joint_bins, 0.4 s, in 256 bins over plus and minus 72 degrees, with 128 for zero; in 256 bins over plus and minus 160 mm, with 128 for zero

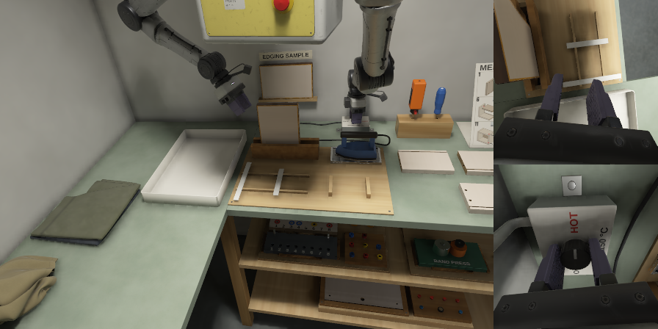R joints 24 -1 -22 46 9 -70 87, 500 -131 55, 0 0 -100, -93 -36 0, 36. L joints 50 65 -127 137 13 -30 6, 130 186 258, -5 -56 -83, -100 9 0, 34. Torso joints 669. Base. Camera -798 -334 778, 70 41 -58, 42 -90 -13

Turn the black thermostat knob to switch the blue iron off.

131 134 111 129 141 129 77 0 128 128 128 128 128 128 128 92 127 128 128 128
